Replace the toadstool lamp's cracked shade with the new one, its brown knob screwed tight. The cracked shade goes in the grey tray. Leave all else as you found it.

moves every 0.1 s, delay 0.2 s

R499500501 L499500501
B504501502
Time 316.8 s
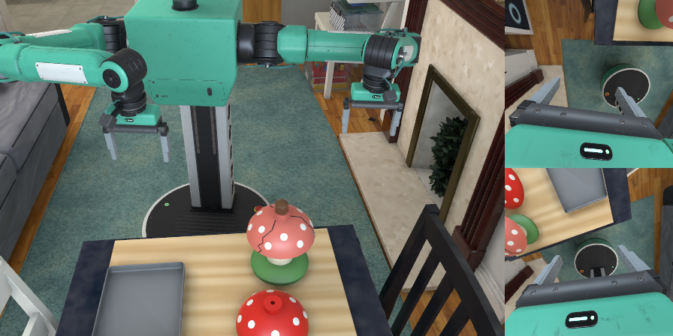C538 R433655457500600500400500509110e350613497 L571664492499600501400499509110e608641571

B514503508
B527506516
B539509523
B548511527
B552512530
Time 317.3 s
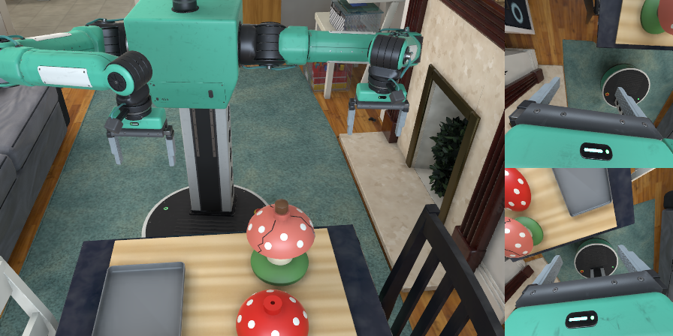C538 R438655449501600500400501505110e353613489 L575663489499600500400499506110e610641569

B551512530
B546511527
B537509522
B526506515
R498500503 B512503507
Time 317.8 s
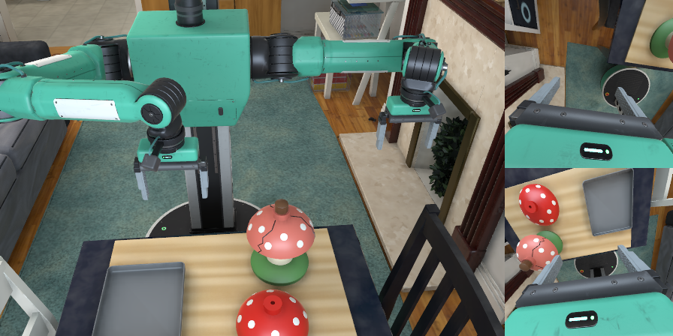C538 R459655422500600500400500495110e369613454 L591664476499600501400499495110e616641560

hold
hold
hold
hold
R500502499 L500501499
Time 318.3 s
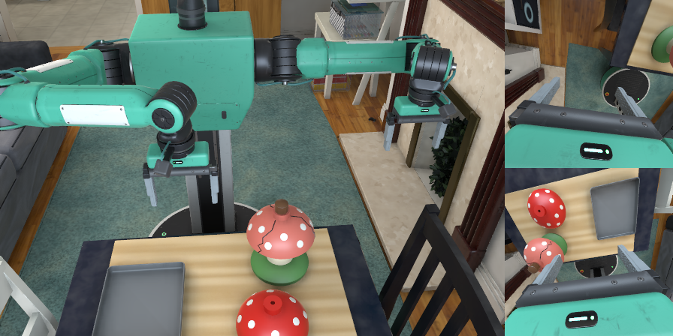C538 R463655419500600500400500493110e374613445 L593663475499600500400499493110e618641558

hold
L498499502
hold
hold
L499501500
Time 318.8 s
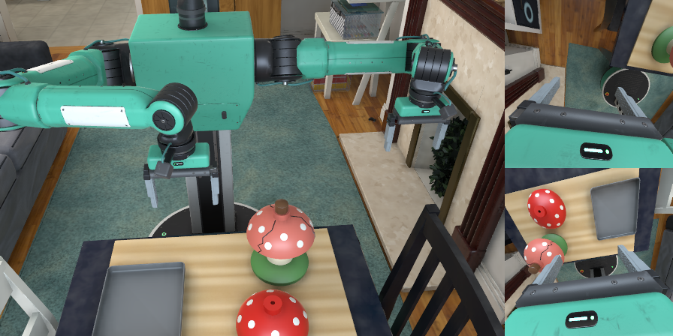C538 R463655418500600500400500493110e374613445 L594663474499600501400499493110e618641558

L498501500
L498501501500500501500
L498501501
Re502498500 L498501500e500503496
L497501500
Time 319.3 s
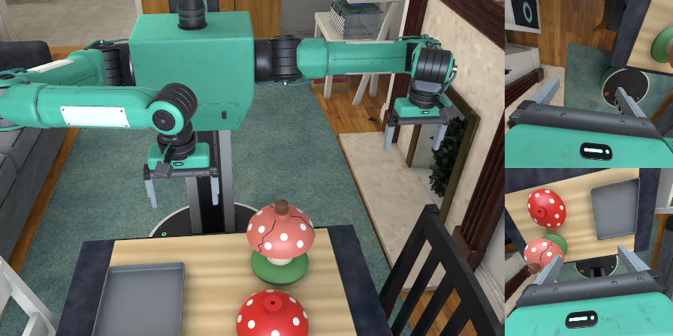C538 R463655418500600500400500493110e374613445 L593664474498600501400498493110e618641558

L497500500499499501500
L497502500
L497501500500500501500
Re502499500 L497501500500500501500e500502495
L497501499e500503495
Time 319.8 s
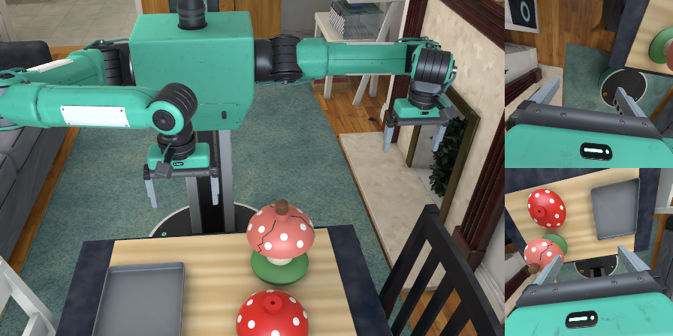C538 R463655418500600500400500493110e374613445 L592664474497600500400497493110e618642557

L497501499499500501500e500501496
L496501499e500500495
Re501501500 L495501499500500501500e500502494
L495500498500500501500e500501493
L496500498e500500494
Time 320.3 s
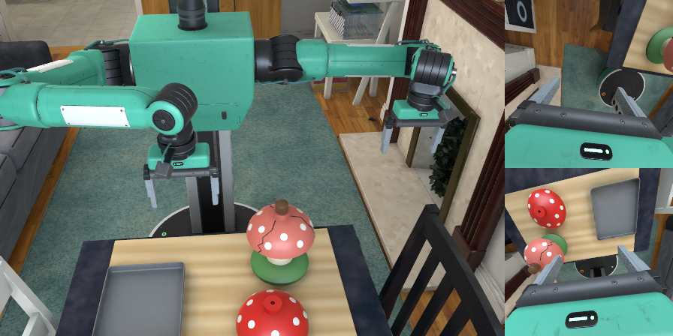C538 R463655418500600500400500493110e374613446 L591665473495600500400495493110e618644556

L495502499500500501500e500500494
L495501498e501499496
L495500498500501501500e500497493
L495500498500501501500e500498493
L494500498e500498493
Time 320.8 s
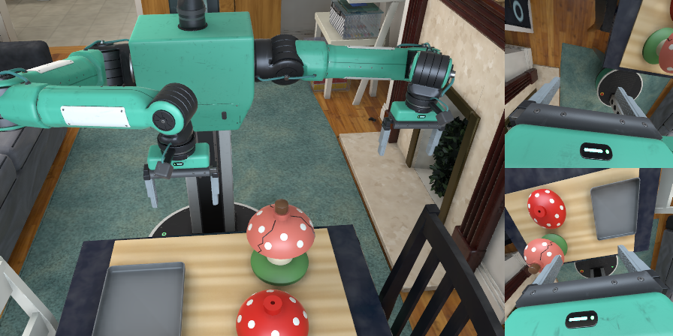C538 R463655418500600500400500493110e374613445 L589665471493600500400493493110e619645554

L494500498499500501500e500498494
L494499497e500496493
L494499497500501501500e501495495
L494499498e501496495
L495499498e500494493
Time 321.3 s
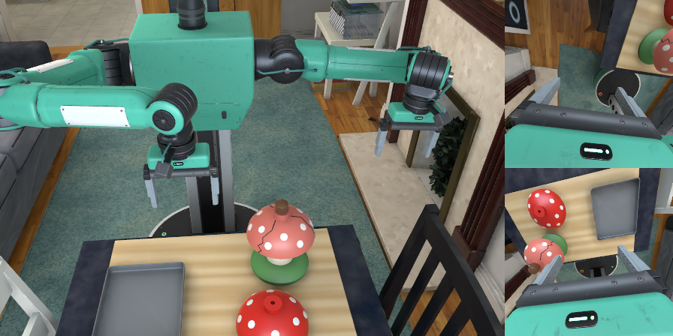C538 R463655418500600500400500493110e374613445 L586665469492600499401492494110e618647551

L495499498e500493493
L494498498e501493496
L494499498500501501500e501493496
L495498498e501495496
L495498499e500498493
